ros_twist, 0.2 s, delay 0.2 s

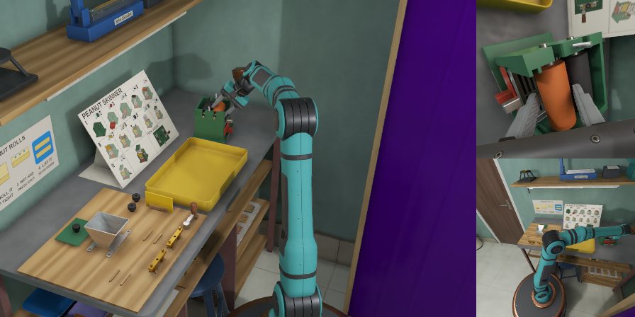R 798 306 115, 10 63 -77, 12 76 64, 48. Base. Camera -1182 163 1146, 84 3 -54, 5 -100 2

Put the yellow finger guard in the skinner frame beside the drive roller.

twist: {linear: {x: -0.017, y: -0.035, z: 0.120}, angular: {x: -0.01, y: -0.03, z: 0.02}}
gripper: {position: 0.049}
cmd_vel: {linear: {x: 0.000, y: 0.000}, angular: {z: 0.00}}
